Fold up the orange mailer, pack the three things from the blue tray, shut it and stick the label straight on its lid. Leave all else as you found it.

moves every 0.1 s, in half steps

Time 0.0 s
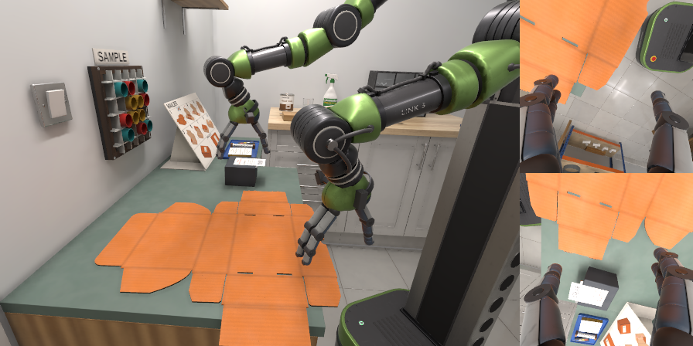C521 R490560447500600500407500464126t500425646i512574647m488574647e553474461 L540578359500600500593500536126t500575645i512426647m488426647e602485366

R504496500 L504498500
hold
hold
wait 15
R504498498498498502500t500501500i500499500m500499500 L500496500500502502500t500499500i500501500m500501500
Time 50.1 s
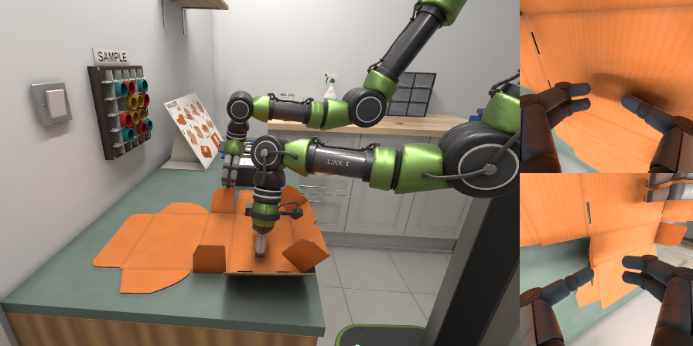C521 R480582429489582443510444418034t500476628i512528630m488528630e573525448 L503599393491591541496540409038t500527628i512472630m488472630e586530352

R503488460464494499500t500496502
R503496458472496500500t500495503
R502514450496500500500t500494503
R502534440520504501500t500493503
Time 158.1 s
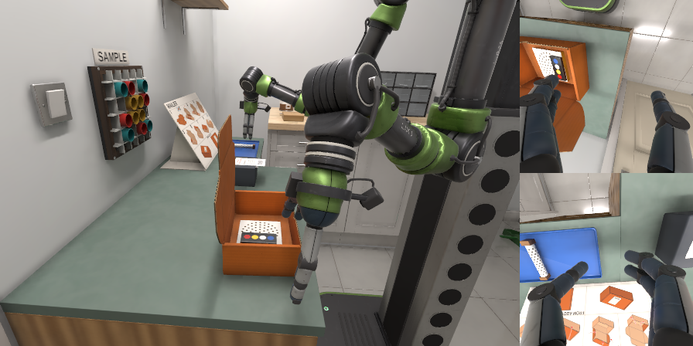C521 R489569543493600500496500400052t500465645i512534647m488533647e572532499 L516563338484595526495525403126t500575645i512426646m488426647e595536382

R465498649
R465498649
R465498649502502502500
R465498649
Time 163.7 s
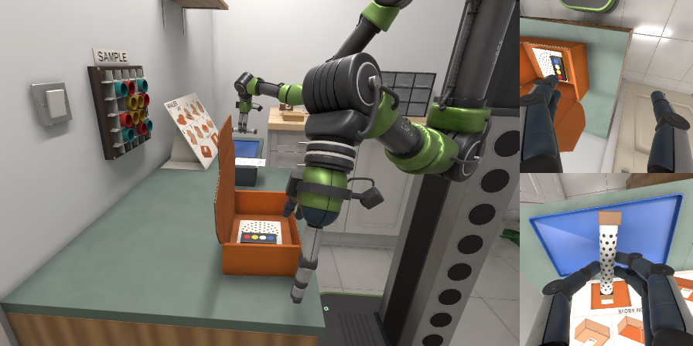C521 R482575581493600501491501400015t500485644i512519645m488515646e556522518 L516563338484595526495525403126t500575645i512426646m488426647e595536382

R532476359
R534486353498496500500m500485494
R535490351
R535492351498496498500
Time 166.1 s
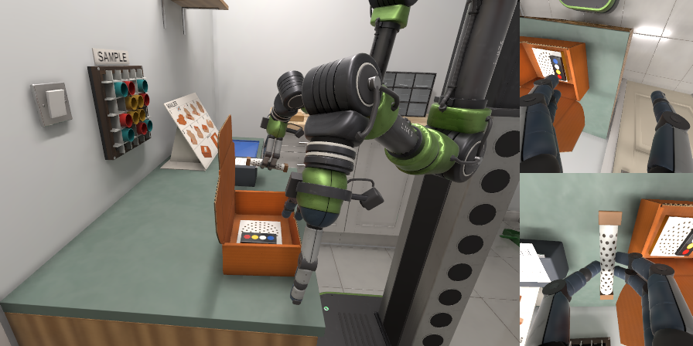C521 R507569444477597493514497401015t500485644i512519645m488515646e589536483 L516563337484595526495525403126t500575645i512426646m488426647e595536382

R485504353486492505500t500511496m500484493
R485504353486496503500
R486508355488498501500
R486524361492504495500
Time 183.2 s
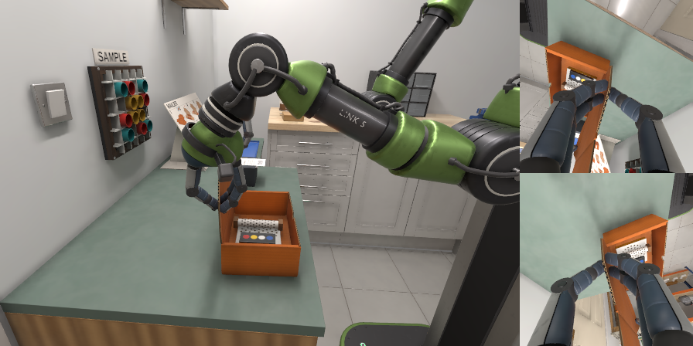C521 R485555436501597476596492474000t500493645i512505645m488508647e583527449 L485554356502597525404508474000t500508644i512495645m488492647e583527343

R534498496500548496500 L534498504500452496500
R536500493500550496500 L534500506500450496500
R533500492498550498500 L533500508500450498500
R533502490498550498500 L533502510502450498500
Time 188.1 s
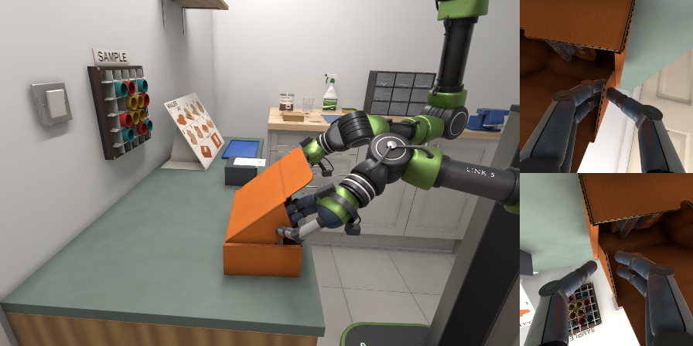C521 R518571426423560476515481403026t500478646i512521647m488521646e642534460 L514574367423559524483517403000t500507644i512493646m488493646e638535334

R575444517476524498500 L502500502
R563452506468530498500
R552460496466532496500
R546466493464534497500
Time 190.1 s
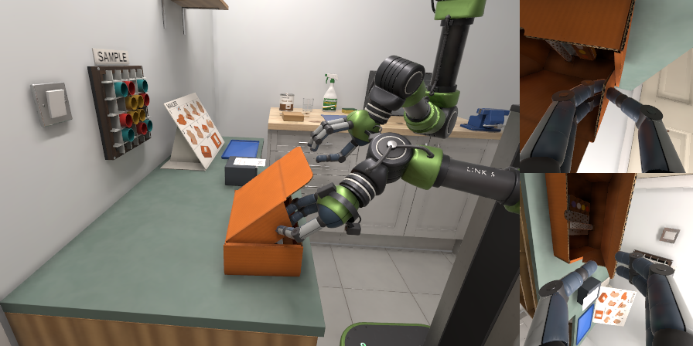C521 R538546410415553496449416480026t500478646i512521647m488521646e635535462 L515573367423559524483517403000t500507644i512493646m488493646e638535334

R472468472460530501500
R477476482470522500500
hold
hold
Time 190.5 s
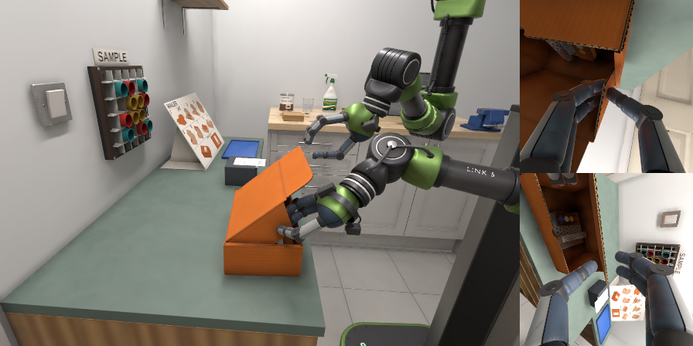C521 R534543406415552498448415502026t500478646i512521647m488521646e631536458 L515573367423559524483517403000t500507644i512493646m488493646e638535334

hold
hold
hold
R492506501502500500500
R482516501502500498500
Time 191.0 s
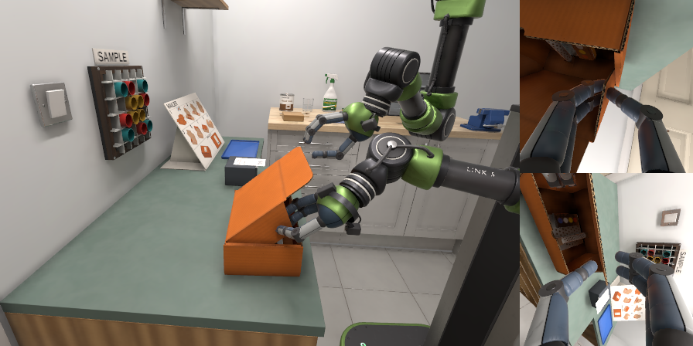C521 R533542406415552498448415503026t500478646i512521647m488521646e631536457 L515573367423559524483517403000t500507644i512493646m488493646e638535334

R470524502504500496500
R466530502504502494500
R466530502504502494500 Lt500484493i500519489
R470526502504500494500
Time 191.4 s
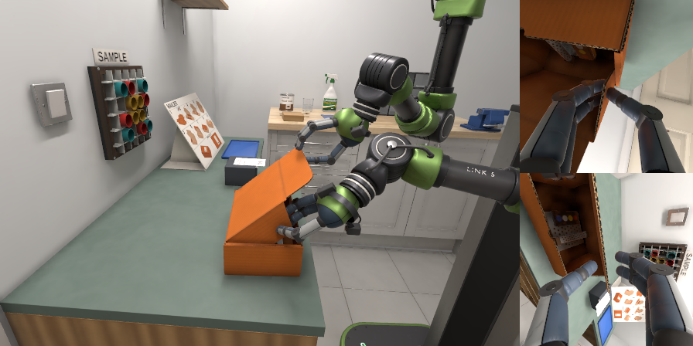C521 R528547406416554500446416501026t500478646i512521647m488521646e628536455 L515573367423559524483517403000t500507644i512493646m488493646e638535334

R480518501
R490510501502500498500
hold
hold
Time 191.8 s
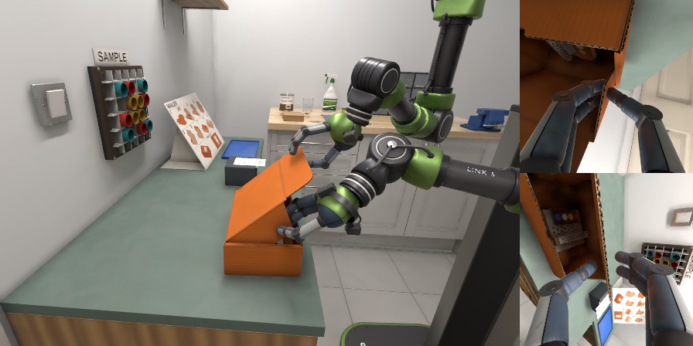C521 R526549406417556500444417500026t500478646i512521647m488521646e627536453 L515573367423559524483517403000t500507644i512494646m488493646e638535334

hold
Rt500504500i500496500m500497500
Rt500505500i500495500m500496500
R500498502t500505500i500495500
Rt500505500i500495500m500496500
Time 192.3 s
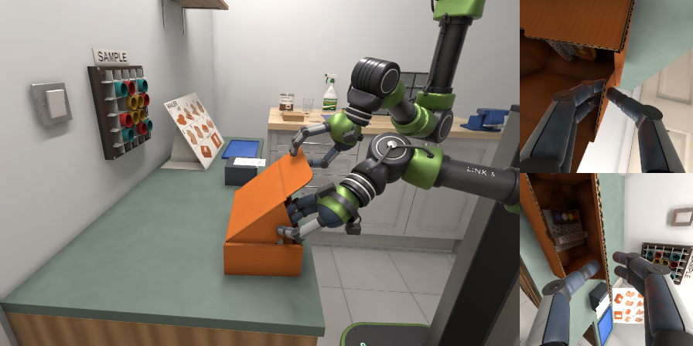C521 R526549406417556500444417500018t500482646i512517647m488518646e626536453 L515573367423559524483517403000t500507644i512494646m488493646e638535334

Rt500505500i500495500m500496500
Rt500505500i500495500m500496500
R502500500t500505500i500495500m500496500
Rt500505500i500495500m500496500
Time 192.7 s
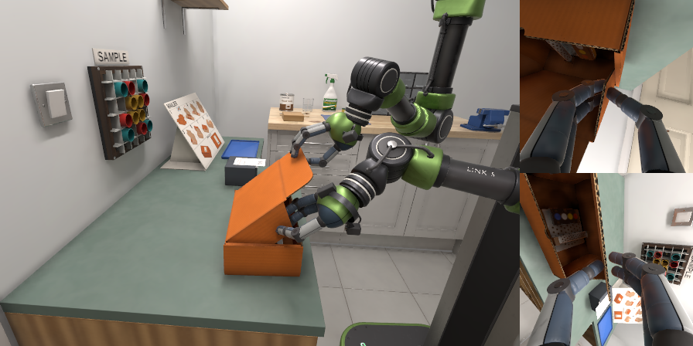C521 R526549407417556500444417500007t500488646i512511647m488514646e626536453 L515573367423559524483517403000t500507644i512494646m488493646e638535334

Rt500505500i500495500m500496500
Rt500500499i500495500m500496501
Ri500498500m500496501
Ri500500499m500495500
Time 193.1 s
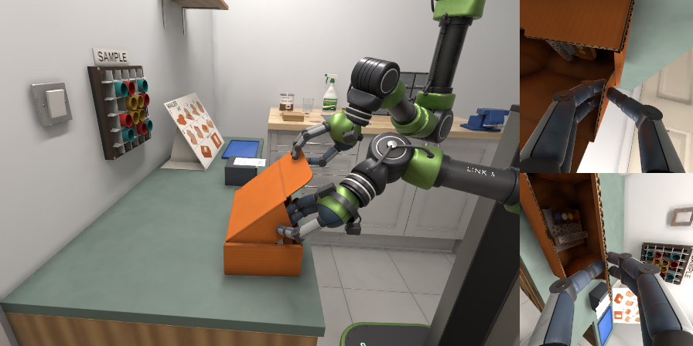C521 R526549406417556500444417500002t500490646i512508647m488510647e626536453 L515573367423559524483517403000t500507644i512494646m488493646e638535334

Rt500504498i500496498m500497498
Rt500513494i500489495m500492495
Rt500520490i500483492m500486492
Rt500522489i500482491m500484492
Lt500485493i500520488
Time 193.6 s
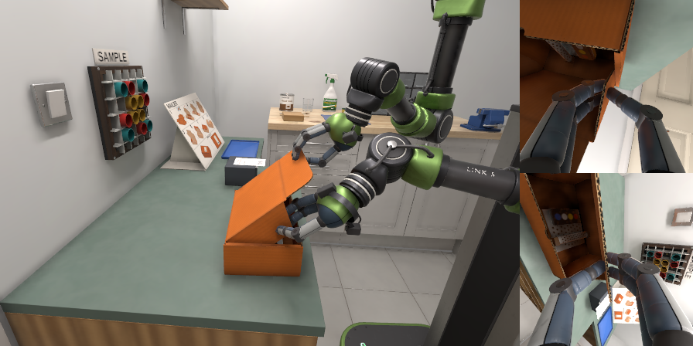C521 R525549406417556500444417500000t500492644i512506646m488507646e626536453 L515573367423559524483517403000t500507644i512494646m488493646e638535334

Rt500520489i500482491 Lt500488495i500515492m500515493
Lt500496499i500505498m500505498
Lt500501500i500499500m500499500
Lt500502500i500498500m500498500
Lt500503500i500497500m500497500
Lt500504500i500496500m500496500
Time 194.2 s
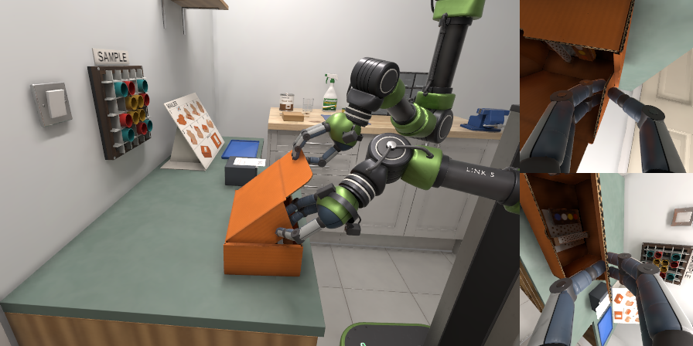C521 R525549406417556500444417500000t500492644i512506646m488507646e626536453 L515574367423560524483517403003t500511645i512491646m488490647e638535334

Lt500512500i500488500m500489500
Lt500513500
Lt500508501
hold
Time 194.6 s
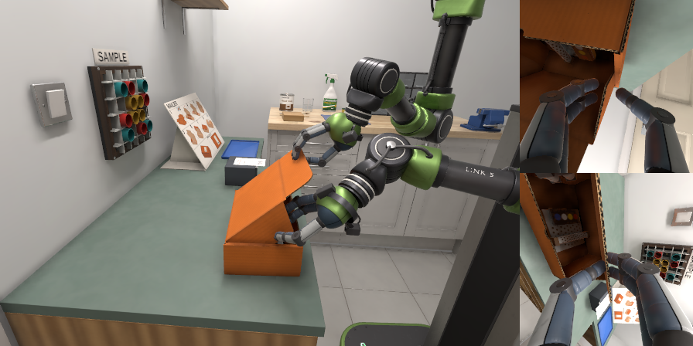C521 R525549406417556500444417500000t500492644i512506646m488507646e626536453 L514574367423560524483518403025t500522645i512480646m488480647e638535334

hold
Lm500499500
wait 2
L521482490
L543468479
L560454470
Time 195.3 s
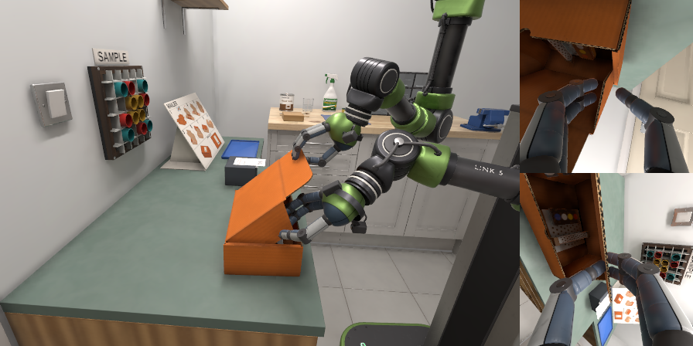C521 R525549406417556500444417500000t500492644i512506646m488507646e626536453 L517572366423560524483517403026t500522646i512480646m488479647e641535333

L563450461500500498500
L545450435502504494500
Ri500481490m500485493 L519454408503508488500
L492456388505512480500
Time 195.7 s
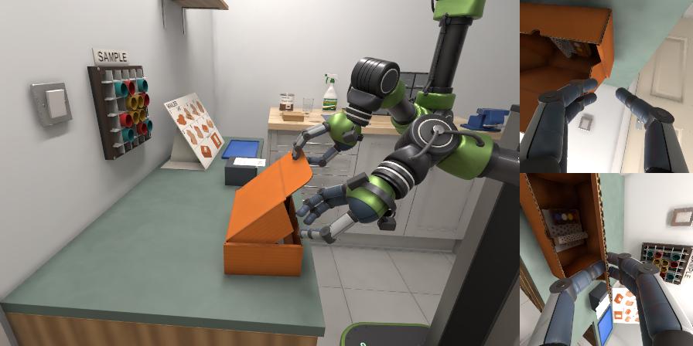C521 R526549406417556500444417500000t500492644i512506646m488507646e626536453 L524564355427563527481519404026t500522646i512479646m488479647e650532332

L470458388504514474500
L440466414506516470500
L414476448505520464500
L392486482505522462500
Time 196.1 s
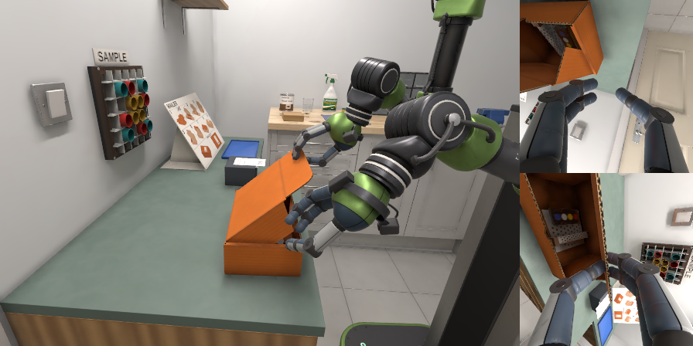C521 R526549406417556500444417500000t500492644i512506646m488507646e626536453 L515559342441573535477527406026t500522646i512479646m488479647e639535341

L382490502505524458500
L377492517507524457500
L380492527507524457500
L391494548507522459500
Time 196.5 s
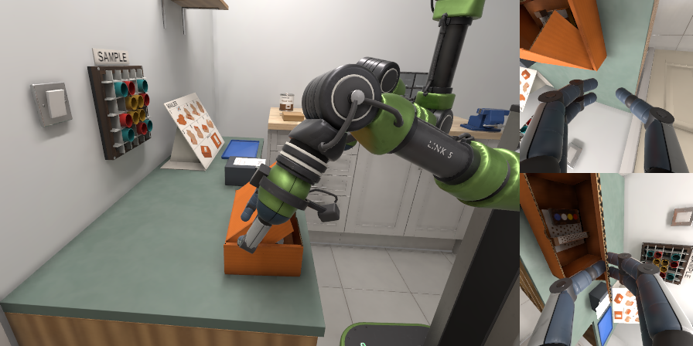C521 R526549406417556501444417500000t500492644i512506646m488507646e627536453 L496559345465582545472536411026t500522646i512480646m488479647e607535340

L411496573505520462500
L441500600506518468500
L471502620504514474500
L492504633503512480500
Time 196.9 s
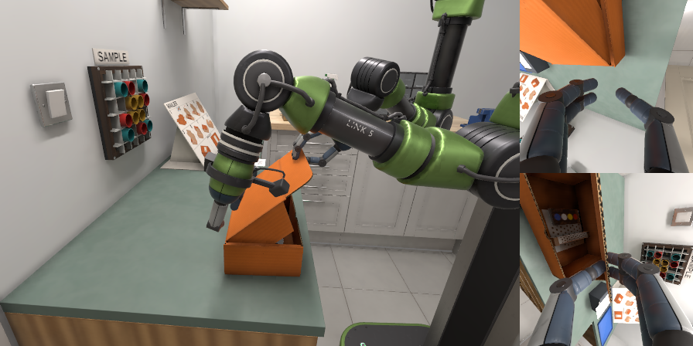C521 R526549406417556501444417500000t500492644i512506646m488507646e627536453 L487560360484585550471544415026t500522646i512479646m488479647e585528342

L502506638503510482500
L506506638503508484500
L506508638503508484500
L508510638503510484500
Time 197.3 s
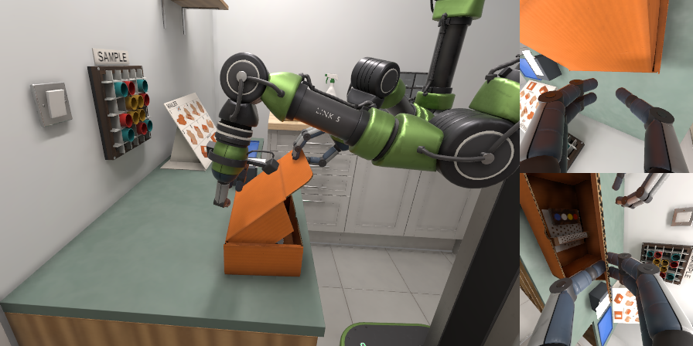C521 R526549406417556500444417500000t500492644i512506646m488507646e627536453 L487561379493586551471547417026t500522646i512479646m488479647e579524349

L508514636503510484500
L506538618503508486500
Rt500519490i500480490m500486494 L507562592503506488500
L506558558
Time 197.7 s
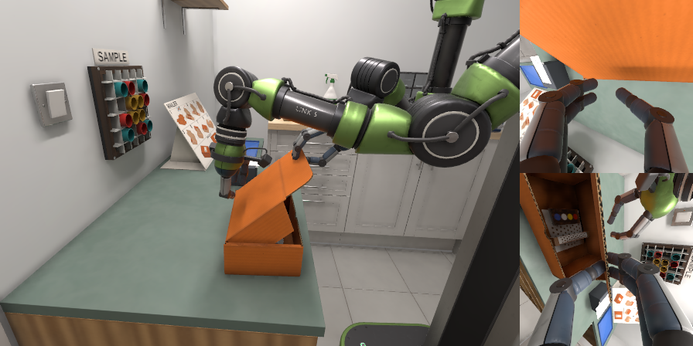C521 R526549407417556500444417500000t500492644i512506646m488507646e627536453 L488566399503585552471551419026t500522646i512479646m488479647e573520357

hold
hold
hold
hold
hold
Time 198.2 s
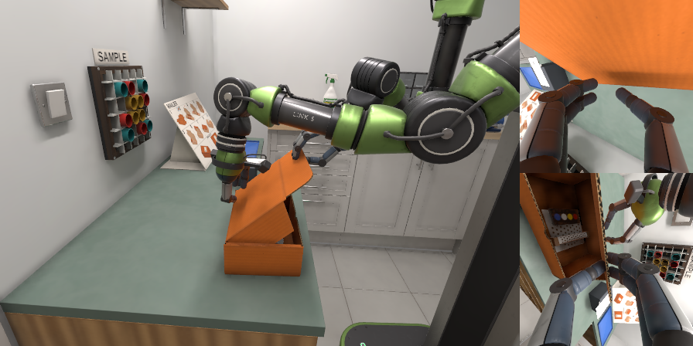C521 R526549407417556500444417501000t500492644i512506646m488507646e627536453 L488571402505585553472552419026t500522646i512479646m488479647e572519359

L502512500
L504526500
L504534500
L504532500
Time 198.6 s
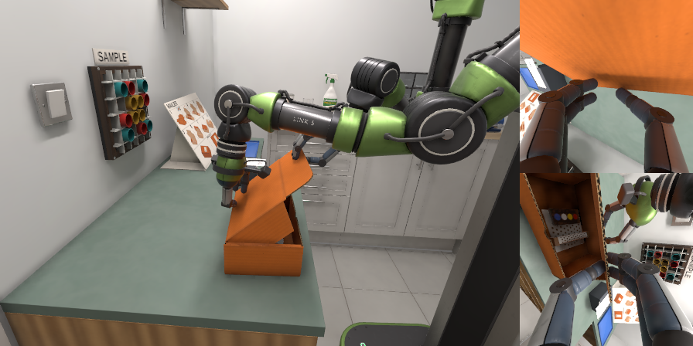C521 R526549407417556500444417500000t500492644i512506646m488507646e627536453 L488575402505585553471552420025t500522645i512479646m488479647e572519359

L504528500
L506526500
L506524502t500503501
Ri500479489 Lt500505502i500500501
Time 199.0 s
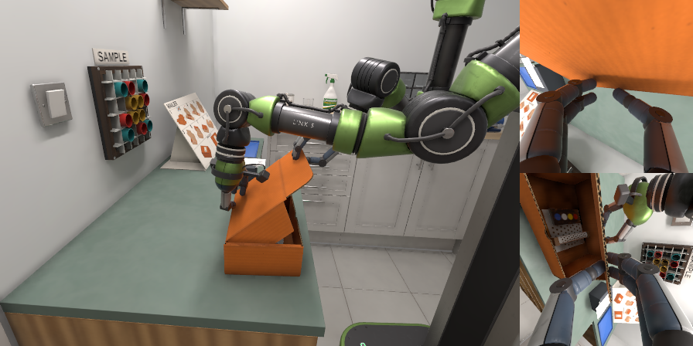C521 R526549407417556501444417500000t500492644i512506646m488507646e627536453 L487576402504584553471552420022t500518644i512478646m488479647e572519359

Lt500506502i500501501
Lt500508502
Lt500509503i500502501
Lt500510503
R502500500500500502500 Lt500510503i500502501
R506504500501500516500 Lt500511503i500502501
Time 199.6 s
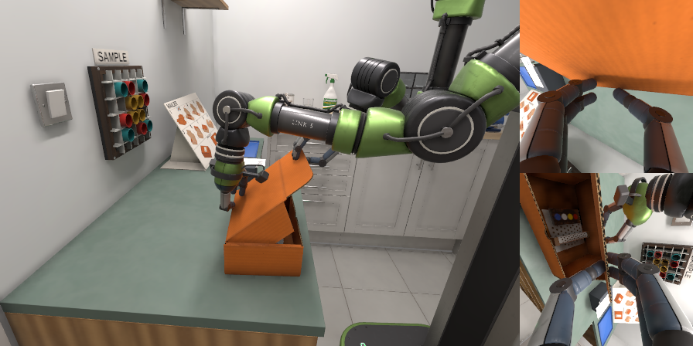C521 R526549407417556501444417501000t500492644i512506646m488507646e627536453 L487576402504584554471552420022t500518644i512478646m488479647e572518359

R510510499500500530500 Lt500512503
R514516501501498544500 Li500502501
R516518501502498550500 Lt500513504
R514520503502498552500 Lt500513504
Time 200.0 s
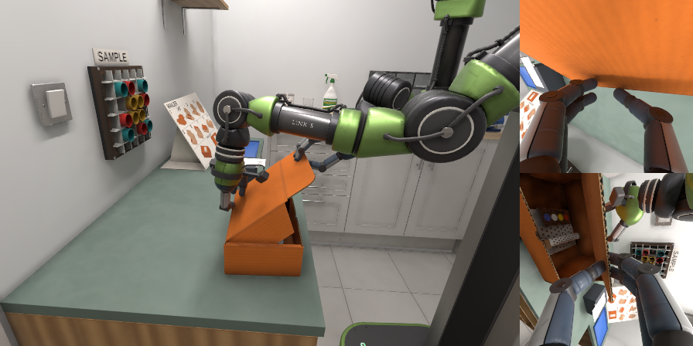C521 R527551407409542501458409500000t500492644i512506646m488507646e635535461 L487576402504584554471552420023t500519644i512479647m488479647e572519359

R514520503500498552500 Lt500514504
R512522503500498552500 Lt500514504
R512524501500500552500 Lt500514503i500500499
R510524501502500552500 Lt500515503i500499499
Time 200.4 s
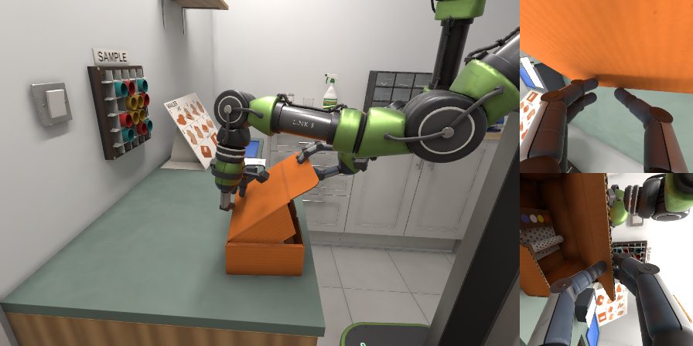C521 R529553407401512501488401500000t500493643i512507647m488508647e641533470 L487576402503585553471552419024t500520645i512480647m488479647e572519359

R508526499502498552500t500517491i500477487m500484492
R504528500502498552500
R502530500502498552500 Lt500515503
R498534500500498552500
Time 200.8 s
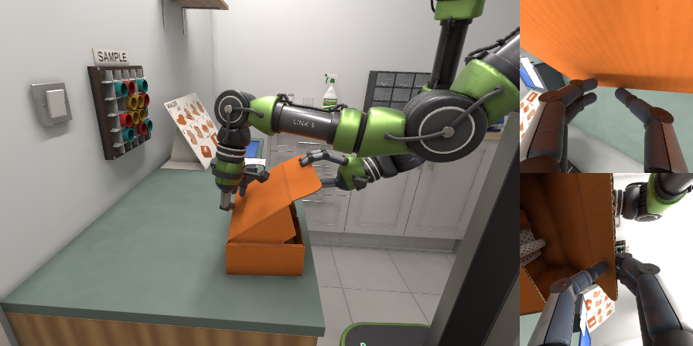C521 R530556407401483501517401500000t500494643i512508647m488509647e641532472 L487576402503585553471551419025t500521645i512479647m488479647e572519359

R494538500500500552500t500515493m500482491
R490544501502500550500
R486550501501500544500t500513494i500474485m500480490
R480548499499498520500
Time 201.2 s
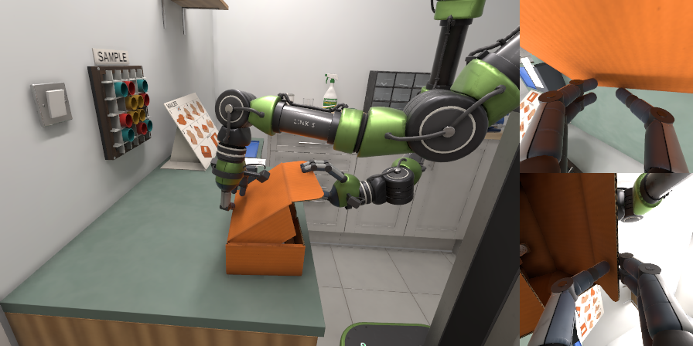C521 R530561407410457501543410499000t500497642i512510647m488510647e637534468 L487576403503585553470551419026t500522645i512479647m488479647e572518359

R476542500500498496500 Lt500514503
R478528500499500486500
R484516499
hold
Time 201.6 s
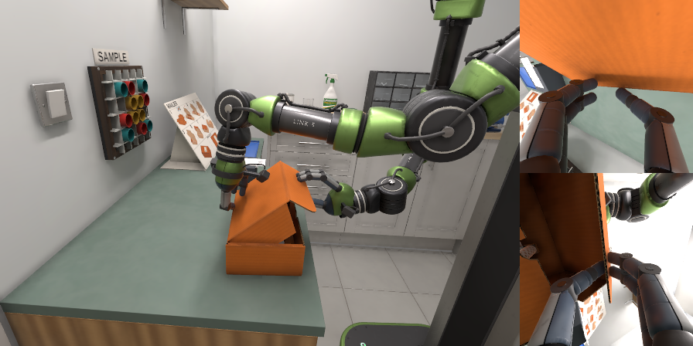C521 R528566407409458500542409500000t500494643i512508646m488508646e636535465 L487576403503585553470551419026t500522645i512479647m488479647e572519359

Rt500515493m500483492
hold
hold
hold
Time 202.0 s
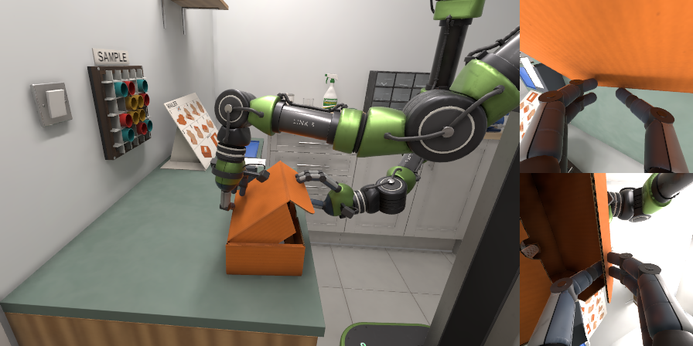C521 R528567407409459500541409500000t500493644i512508646m488508646e636535465 L487576403503585553471551419026t500522645i512479647m488479647e572519359

R502504502501498490500t500512494i500481490m500487494
R510508505500498478500t500504498i500493497m500495498
R515516507500498466500t500499500i500501500m500501500 Lt500515503
R512520505501500458500t500498500i500502500m500502500
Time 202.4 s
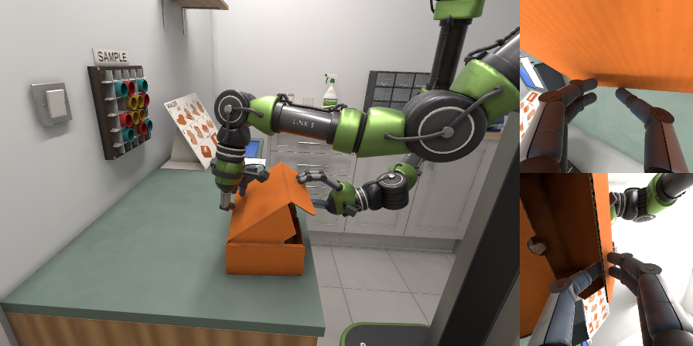C521 R529568407406467499533406500000t500492644i512509647m488509647e638534468 L487576403503585553471551419025t500522645i512479647m488479647e572519359

R504522504501500452500t500497500i500503500m500503500
R496522502500500448500t500496500i500503500m500503500
R490522501500500448500t500489501i500509499m500509499
R484522501500500446500t500489501i500509499m500509499
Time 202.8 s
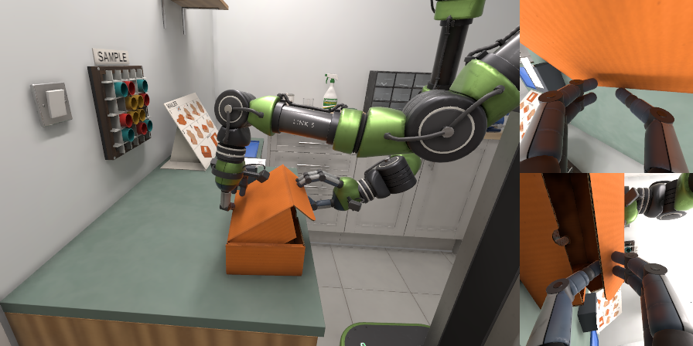C521 R529572408400492499508400500013t500487644i512517647m488517647e640533470 L487576403503585553471551419026t500522645i512479647m488479647e572519359

R482518499500500446500i500508499m500508499
R480514499498500444500i500504499
R482510497498500444500
R486506497498500444500t500499500i500499500
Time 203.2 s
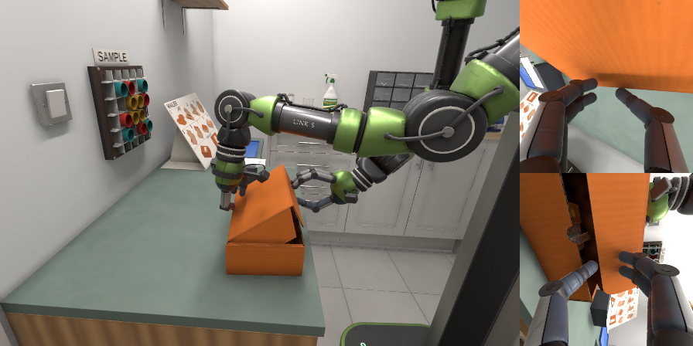C521 R527575408402520499480402500030t500479645i512526646m488525646e640534466 L487576403503585553471551419026t500522645i512479647m488479647e572519359

R490504497500500444500i500498500m500498500 Lt500516503
R494500496500498446500i500497500m500496500
R496500496499498460500i500497500m500496500
Ri500497501m500496501
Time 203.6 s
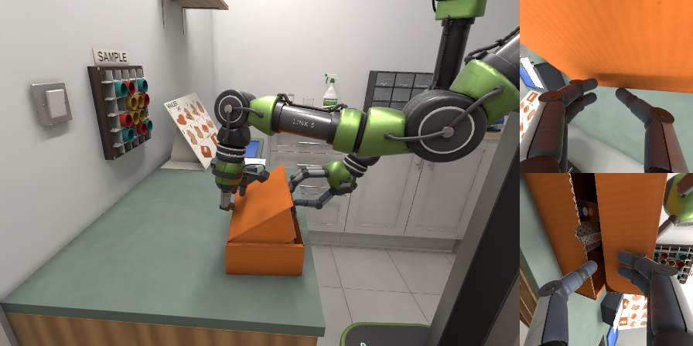C521 R526576408411546499454411499028t500478645i512523646m488523646e636535461 L487576403503585553471551419026t500522645i512479647m488479647e572519359

R496500498499500488500
Ri500499501
hold
hold
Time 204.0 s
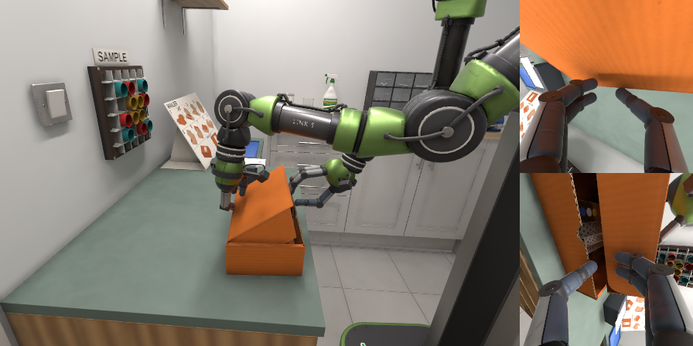C521 R526576408413550499450413499025t500478645i512520646m488520646e635535459 L487576403503585553471551419026t500522645i512479647m488479647e572519359

R498502498499500492500i500501501m500501501 L512520501488498497500
R500504498499500488500 L514520503474498496500
R502510500501500486500m500502501 L515522507462500497500
R506516500501500486500 L515524507458500497500t500516503
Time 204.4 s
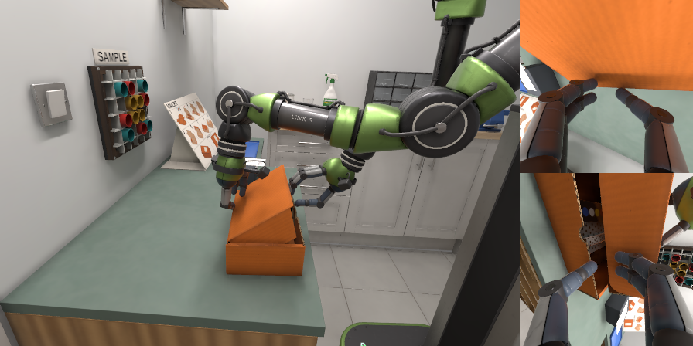C521 R526576407415553499447415499025t500478645i512520647m488520647e634536459 L487577403503590544471543414026t500522645i512479647m488479647e571517362

R510520499501500486500i500502501m500502501 L514524505456500497500
R514518499499500486500m500502501 L514526503454500497500t500516503
R514518499499500488500 L514526501454502495500
R512516499499500490500 L514528501456502497500t500512502i500499502
